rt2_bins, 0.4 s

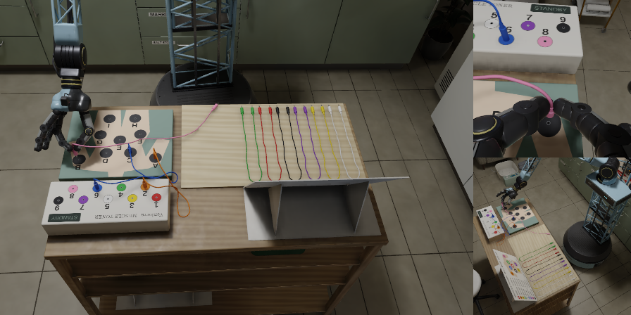R 783 -533 897, 72 -12 -69, -14 -99 2, 1, tips 0 -14 175, 30 95 176, 0 10 178, -30 95 176. Base. Camera 1691 -246 1970, -58 16 -80, 19 98 6

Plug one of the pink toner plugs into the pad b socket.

0 124 129 113 129 128 129 255 128 128 128 128 128 128 128 128 128 128 128 128 128 128 128
